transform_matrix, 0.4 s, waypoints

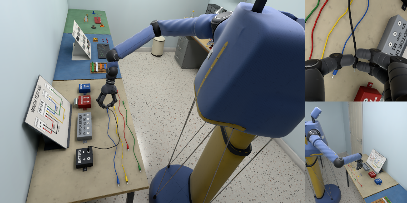R 704 -154 96, 7 37 -93, 71 63 30, 2, tips 0 -14 158, 15 8 161, -15 12 161. Base. Camera 407 807 1017, -2 -77 -64, -99 -9 13
matrix: -0.698 0.713 0.069 0.704 0.683 0.632 0.366 -0.154 0.217 0.302 -0.928 0.096; gripper: 0.002; thumb: 0.000 -0.014 0.158; index: 0.015 0.008 0.161; middle: -0.015 0.012 0.161
base: 0.000 0.000 0.000

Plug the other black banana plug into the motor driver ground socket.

matrix: -0.395 0.892 0.220 0.706 0.683 0.125 0.720 -0.120 0.614 0.435 -0.658 0.124; gripper: 0.000; thumb: 0.000 -0.001 0.150; index: 0.015 -0.003 0.154; middle: -0.015 -0.001 0.154
